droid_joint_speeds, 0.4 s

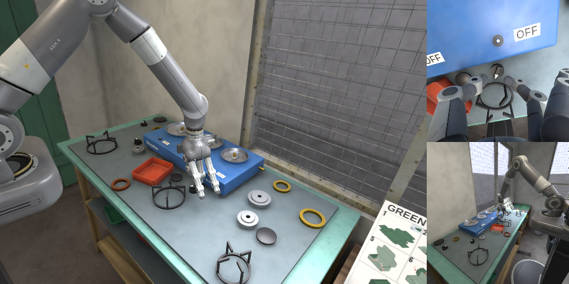R joints -11 42 -22 108 14 41 64, 579 -65 940, 0 -1 -100, -18 -98 1, 33, tips 0 -33 176, 30 123 159, 0 23 178, -30 124 157. Torso joints 867. Base. Camera 125 -688 1515, 57 66 -48, 77 -63 5

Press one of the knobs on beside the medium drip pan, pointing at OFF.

[0.02, 0.04, 0.02, -0.01, 0.03, -0.03, -0.01, 0.83, 0.000, 0.007, 0.002, 0.000, 0.003, -0.003, 0.000, 0.006, 0.001, 0.000, 0.005, -0.002, 0.000, 0.000, 0.000, 0.000]
